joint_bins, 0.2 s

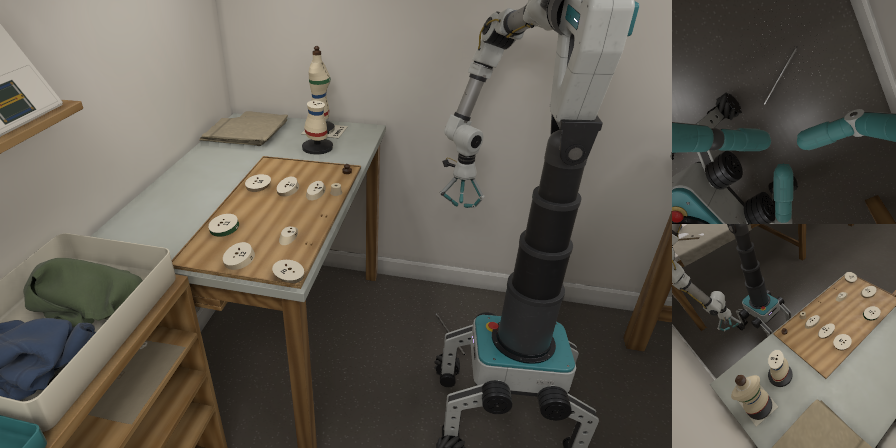R joints 40 66 -111 82 -119 23 14, 202 -438 617, 0 0 -100, -90 -44 0, 24, tips 0 -18 167, 16 9 168, -16 9 167. Torso joints 504. Base. Camera 385 1278 1652, 14 -83 -55, -99 -15 -3

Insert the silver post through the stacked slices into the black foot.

118 127 140 124 130 129 121 34 128 128 128 128 128 128 128 128 128 113 128 128 128
